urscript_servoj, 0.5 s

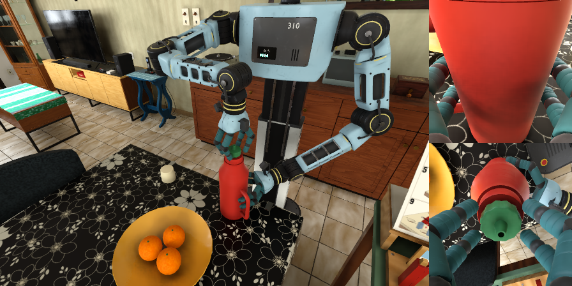R joints 77 25 -87 103 78 -90 -75, 414 -32 284, -1 0 -100, -89 46 1, 43, tips 19 -30 131, 19 30 131, -19 30 131, -19 -30 131. L joints 3 24 -60 79 -139 -22 -112, 403 -23 92, 70 -70 -18, -71 -71 0, 89, tips 19 52 131, 19 -53 132, -19 -53 132, -19 52 132. Torso joints 840. Base. Camera 895 178 677, -71 -41 -57, -47 88 -4
servoj([1.3415, 0.4280, -1.5182, 1.7997, 1.3660, -1.5766, -1.3004]) # right
rq_move(156) # right
set_thumb([0.019, -0.030, 0.131]) # right
set_index([0.019, 0.030, 0.131]) # right
set_middle([-0.019, 0.030, 0.131]) # right
set_ring([-0.019, -0.030, 0.131]) # right
servoj([0.0448, 0.4274, -1.0556, 1.3814, -2.4183, -0.3758, -1.9568]) # left
rq_move(52) # left
set_thumb([0.019, 0.052, 0.131]) # left
set_index([0.019, -0.053, 0.132]) # left
set_middle([-0.019, -0.053, 0.132]) # left
set_ring([-0.019, 0.052, 0.132]) # left
set_torso([0.840])
set_base([0.000, 0.000, 0.0000])

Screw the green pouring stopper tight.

servoj([1.4030, 0.4331, -1.5816, 1.8066, 1.4058, -1.5242, -2.5487]) # right
set_ring([-0.019, -0.031, 0.131]) # right
servoj([0.0451, 0.4293, -1.0570, 1.3835, -2.4191, -0.3806, -1.9546]) # left
rq_move(86) # left
set_thumb([0.019, 0.019, 0.130]) # left
set_index([0.019, -0.005, 0.126]) # left
set_middle([-0.019, -0.005, 0.126]) # left
set_ring([-0.018, 0.006, 0.126]) # left
set_torso([0.839])
